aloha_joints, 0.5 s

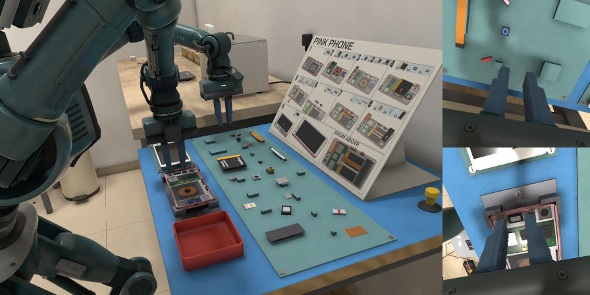R joints 135 12 -126 123 -58 51 -4, 313 -37 36, 0 0 -100, 100 0 0, 21. L joints 116 30 -117 93 -69 76 -34, 493 140 59, 2 0 -100, -100 -2 -2, 18. Torso joints 264. Base. Camera 222 -735 376, 26 88 -40, 95 -31 -9
[2.022, 0.525, -2.042, 1.615, -1.197, 1.325, -0.597, 0.16, 2.349, 0.206, -2.191, 2.151, -1.021, 0.893, -0.070, 0.19, 0.264, 0.000, 0.000, 0.000]

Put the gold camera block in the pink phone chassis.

[2.022, 0.525, -2.042, 1.614, -1.197, 1.325, -0.598, 0.16, 2.359, 0.218, -2.176, 2.148, -1.005, 0.914, -0.080, 0.19, 0.264, 0.000, 0.000, 0.000]
